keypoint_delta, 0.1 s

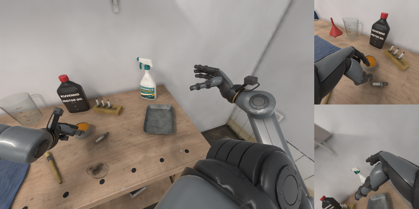R 151 241 445, -92 17 35, 31 -18 93, 96, tips 17 -13 122, 29 106 124, 6 107 125, -18 107 121. L -325 414 322, 36 77 53, 90 -13 -42, 14, tips 17 -24 123, 25 -66 124, 6 -43 75, -13 -40 67. Camera 527, 0 65 76, 100 0 0

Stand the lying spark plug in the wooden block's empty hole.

R500500500500500500500499500 L518531526502508485494511488t500501500i501496501m500500500r500500501
